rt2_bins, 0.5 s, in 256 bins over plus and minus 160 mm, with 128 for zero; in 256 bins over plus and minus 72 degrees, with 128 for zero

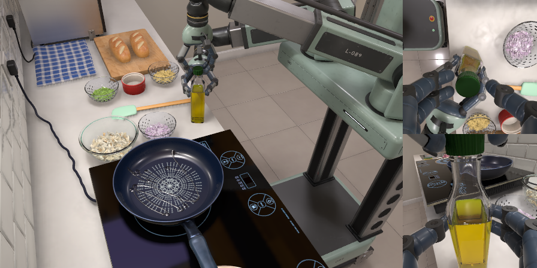R 538 -160 116, 44 86 -26, 89 -45 0, 40, tips 0 -29 144, 12 28 146, -12 28 146. L 543 -155 209, 0 0 -100, 100 -6 0, 39, tips 0 29 145, 12 -28 146, -12 -28 146. Camera 896 707 791, -29 -67 -68, -92 38 1

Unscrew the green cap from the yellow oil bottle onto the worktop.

0 128 128 128 128 128 128 204 128 128 128 128 128 128 128 128 128 128 128 128 128 128 128 205 128 124 128 128 133 128 128 132 128
